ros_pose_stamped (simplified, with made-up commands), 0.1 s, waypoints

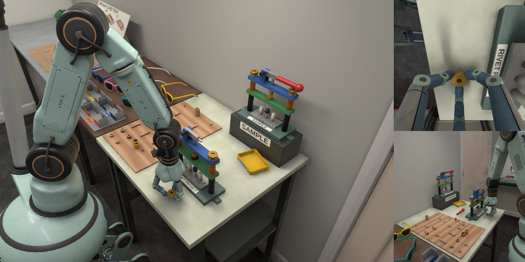R 238 -170 19, 0 0 -100, 87 -49 0, 26, tips 0 -21 146, 18 10 147, -19 11 146. Base. Camera -127 -754 813, 50 61 -61, 78 -63 0
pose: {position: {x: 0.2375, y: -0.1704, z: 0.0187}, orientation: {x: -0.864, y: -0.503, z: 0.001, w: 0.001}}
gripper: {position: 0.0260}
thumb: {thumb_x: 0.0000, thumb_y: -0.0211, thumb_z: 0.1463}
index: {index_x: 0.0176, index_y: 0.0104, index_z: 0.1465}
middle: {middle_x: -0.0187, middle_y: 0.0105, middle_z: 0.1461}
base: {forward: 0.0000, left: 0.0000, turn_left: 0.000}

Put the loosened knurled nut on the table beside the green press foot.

pose: {position: {x: 0.2379, y: -0.1695, z: 0.0127}, orientation: {x: -0.864, y: -0.504, z: 0.001, w: 0.001}}
gripper: {position: 0.0111}
thumb: {thumb_x: 0.0000, thumb_y: -0.0124, thumb_z: 0.1425}
index: {index_x: 0.0069, index_y: 0.0027, index_z: 0.1409}
middle: {middle_x: -0.0078, middle_y: 0.0047, middle_z: 0.1412}
base: {forward: -0.0002, left: -0.0001, turn_left: 0.000}
